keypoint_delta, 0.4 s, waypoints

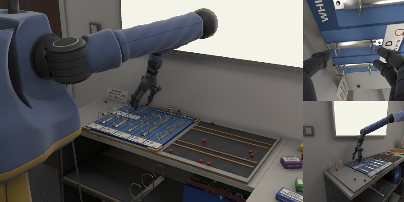R -62 752 1890, -28 94 21, -68 -4 -73, 96, tips 0 -60 177, 15 61 179, -15 57 179. Base. Camera 1599, 0 36 93, 100 1 0

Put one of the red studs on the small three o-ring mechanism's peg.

R501474502501502499495498493t500500500i500498500m500501500 B500500500
